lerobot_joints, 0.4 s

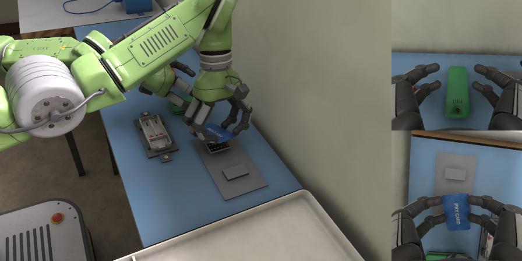R joints -9 12 73 27 41 -149 -126, 578 -202 51, 0 -31 -95, -99 -12 4, 39, tips 18 -30 131, 18 25 131, -18 27 131, -18 -27 131. L joints -37 -31 86 48 -19 -68 153, 596 -33 49, 85 0 -53, 0 -100 0, 60, tips 18 38 139, 18 -38 138, -18 -38 138, -18 38 138. Torso joints 570. Base. Camera 332 -585 513, 32 63 -71, 92 -40 5
{"right_j1.pos": -8.6, "right_j2.pos": 11.8, "right_j3.pos": 73.1, "right_j4.pos": 26.8, "right_j5.pos": 41.2, "right_j6.pos": -149.0, "right_j7.pos": -125.5, "right_grip.pos": 31, "right_thumb_x.pos": 18.5, "right_thumb_y.pos": -29.9, "right_thumb_z.pos": 131.3, "right_index_x.pos": 18.4, "right_index_y.pos": 25.0, "right_index_z.pos": 131.0, "right_middle_x.pos": -18.4, "right_middle_y.pos": 27.3, "right_middle_z.pos": 130.7, "right_ring_x.pos": -18.4, "right_ring_y.pos": -26.6, "right_ring_z.pos": 131.0, "left_j1.pos": -37.2, "left_j2.pos": -30.7, "left_j3.pos": 86.3, "left_j4.pos": 48.1, "left_j5.pos": -18.7, "left_j6.pos": -67.7, "left_j7.pos": 152.6, "left_grip.pos": 47, "left_thumb_x.pos": 18.4, "left_thumb_y.pos": 37.6, "left_thumb_z.pos": 138.5, "left_index_x.pos": 18.4, "left_index_y.pos": -37.9, "left_index_z.pos": 138.5, "left_middle_x.pos": -18.4, "left_middle_y.pos": -37.6, "left_middle_z.pos": 138.4, "left_ring_x.pos": -18.4, "left_ring_y.pos": 37.7, "left_ring_z.pos": 138.3, "t1.pos": 569.9, "forward.pos": 0.0, "left.pos": 0.0, "turn_left.pos": 0.0}

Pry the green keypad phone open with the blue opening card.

{"right_j1.pos": -8.6, "right_j2.pos": 11.9, "right_j3.pos": 73.0, "right_j4.pos": 26.8, "right_j5.pos": 41.2, "right_j6.pos": -149.0, "right_j7.pos": -125.5, "right_grip.pos": 19, "right_thumb_x.pos": 18.4, "right_thumb_y.pos": -25.8, "right_thumb_z.pos": 129.6, "right_index_x.pos": 18.4, "right_index_y.pos": 19.8, "right_index_z.pos": 128.4, "right_middle_x.pos": -18.4, "right_middle_y.pos": 19.9, "right_middle_z.pos": 128.3, "right_ring_x.pos": -18.4, "right_ring_y.pos": -20.4, "right_ring_z.pos": 128.8, "left_j1.pos": -37.3, "left_j2.pos": -30.0, "left_j3.pos": 84.6, "left_j4.pos": 47.5, "left_j5.pos": -19.7, "left_j6.pos": -66.3, "left_j7.pos": 153.2, "left_grip.pos": 48, "left_thumb_x.pos": 18.4, "left_thumb_y.pos": 37.7, "left_thumb_z.pos": 138.5, "left_index_x.pos": 18.4, "left_index_y.pos": -38.3, "left_index_z.pos": 138.5, "left_middle_x.pos": -18.4, "left_middle_y.pos": -38.0, "left_middle_z.pos": 138.4, "left_ring_x.pos": -18.4, "left_ring_y.pos": 38.1, "left_ring_z.pos": 138.4, "t1.pos": 569.9, "forward.pos": 0.0, "left.pos": 0.0, "turn_left.pos": 0.0}
